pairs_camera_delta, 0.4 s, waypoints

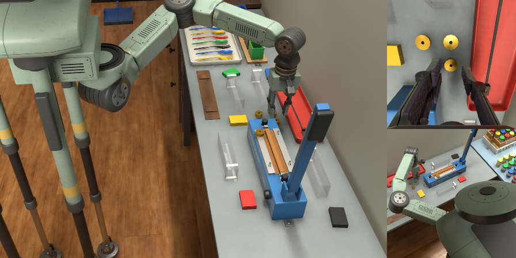R 270 -60 1393, -1 75 66, 99 -6 8, 33. Base. Camera 921, 1 -76 -66

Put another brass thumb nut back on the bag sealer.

position x=-1 y=+24 z=+21 | base forward=+0 left=+0 turn_left=+0.0
